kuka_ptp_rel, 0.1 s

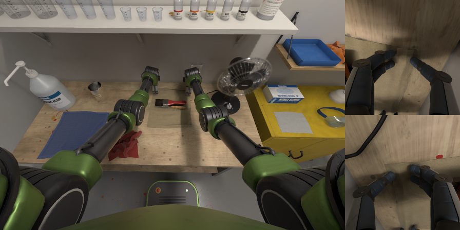R joints -10 47 39 -11 -48 -162, 787 -116 920, 0 0 -100, -100 6 0, 28, tips 0 -23 145, 12 22 147, -12 22 147. L joints -8 52 31 -11 -43 -164, 802 129 919, 1 0 -100, 100 4 1, 28, tips 0 23 146, 12 -22 146, -12 -22 146. Torso joints 686. Base. Head 0 58. Camera 106 0 1677, 53 0 -85, 0 -100 0

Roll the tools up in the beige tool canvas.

R: PTP_REL {A1 0.02, A2 0.40, A3 -0.93, A4 -0.08, A5 0.52, A6 0.12}
R: GRIP(28.4)
L: PTP_REL {A1 0.00, A2 0.15, A3 -0.48, A4 -0.07, A5 0.32, A6 0.09}
L: GRIP(28.5)
